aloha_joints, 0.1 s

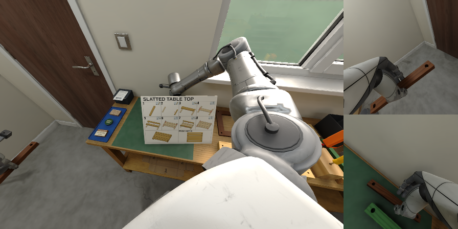R joints 75 67 -111 93 58 -48 104, 669 -448 57, -16 14 -98, 73 -65 -21, 29, tips 15 28 134, 25 73 135, 6 74 135, -11 74 131. L joints 41 68 -50 118 37 -93 98, 622 400 182, 0 0 -100, -72 -69 0, 19, tips 16 -33 134, 24 -68 135, 6 -68 135, -11 -66 131. Torso joints 733. Base. Head -36 49. Camera 119 -45 669, 53 -38 -75, -58 -81 0
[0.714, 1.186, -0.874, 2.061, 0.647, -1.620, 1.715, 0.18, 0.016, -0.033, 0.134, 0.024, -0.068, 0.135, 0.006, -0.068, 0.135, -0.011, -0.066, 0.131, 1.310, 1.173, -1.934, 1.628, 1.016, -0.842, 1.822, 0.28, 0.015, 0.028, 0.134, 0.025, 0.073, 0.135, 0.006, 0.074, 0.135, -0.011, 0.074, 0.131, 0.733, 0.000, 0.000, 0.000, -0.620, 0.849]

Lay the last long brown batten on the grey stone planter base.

[0.713, 1.187, -0.874, 2.062, 0.647, -1.621, 1.715, 0.04, 0.008, -0.061, 0.123, 0.023, -0.052, 0.129, 0.006, -0.061, 0.133, -0.011, -0.060, 0.129, 1.257, 1.129, -1.930, 1.568, 0.979, -0.807, 1.844, 0.28, 0.015, 0.028, 0.134, 0.025, 0.074, 0.135, 0.006, 0.074, 0.135, -0.011, 0.074, 0.131, 0.733, 0.000, 0.000, 0.000, -0.619, 0.849]
